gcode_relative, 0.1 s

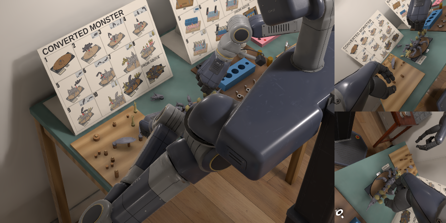R 428 -161 113, 35 -20 -91, -21 93 -29, 7, tips 15 31 124, 15 63 126, 6 44 74, -10 40 66, -21 39 59. L 345 125 145, -1 0 -100, -94 33 1, 11, tips 15 -34 125, 24 -60 125, 6 -60 125, -10 -40 66, -22 -39 59. Base. Camera -402 787 1345, 50 -46 -73, -66 -75 1

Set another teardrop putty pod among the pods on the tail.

T1 G91 G1 X0.6 Y-0.1 Z0.1 A0.9 B4.2 C4.8 S7.6
